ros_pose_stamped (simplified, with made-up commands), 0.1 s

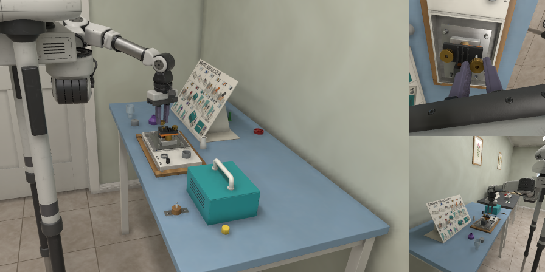R 577 64 971, 0 0 -100, -99 -16 0, 22. Base. Camera 13 -1093 1490, 50 76 -41, 85 -52 7
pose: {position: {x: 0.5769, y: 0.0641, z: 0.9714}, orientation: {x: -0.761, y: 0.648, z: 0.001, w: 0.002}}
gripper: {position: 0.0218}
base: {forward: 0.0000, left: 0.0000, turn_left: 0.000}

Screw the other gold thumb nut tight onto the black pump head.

pose: {position: {x: 0.5766, y: 0.0629, z: 0.9711}, orientation: {x: -0.762, y: 0.648, z: 0.000, w: 0.001}}
gripper: {position: 0.0004}
base: {forward: 0.0002, left: -0.0001, turn_left: 0.000}
